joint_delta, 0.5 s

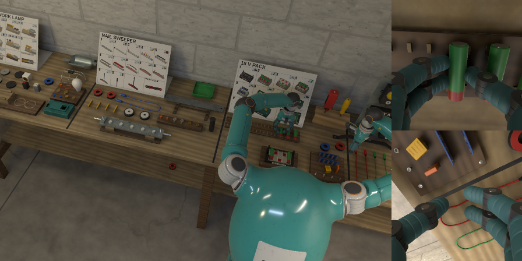R joints 100 89 -63 115 -73 96 -105, 424 -300 166, 0 0 -100, 91 -41 0, 15, tips 0 -17 145, 12 16 147, -12 16 147. L joints 115 31 -96 65 -72 76 -36, 573 19 27, -1 0 -100, -1 -100 0, 14, tips 0 16 145, 12 -15 147, -12 -15 147. Torso joints 438. Base. Camera -785 262 1485, 64 11 -76, 23 -97 6

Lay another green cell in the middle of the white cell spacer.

R500500500500500500500501t500500500i500500500m500500500 L537541513583510519548486t500493497i500505498m500504499 B500500500
